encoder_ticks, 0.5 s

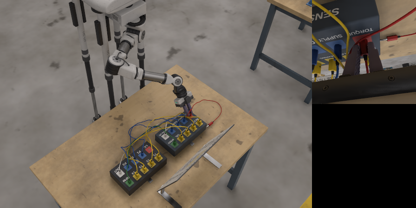R joints 66 100 -106 118 -123 54 -113, 789 -70 87, 57 -1 -82, 0 100 -1, 16. Torso joints 673. Base. Camera 1512 -1082 1649, -45 45 -77, 70 72 1
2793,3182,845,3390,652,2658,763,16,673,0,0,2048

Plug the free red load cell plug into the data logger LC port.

2797,3187,849,3396,658,2660,763,32,673,0,0,2048
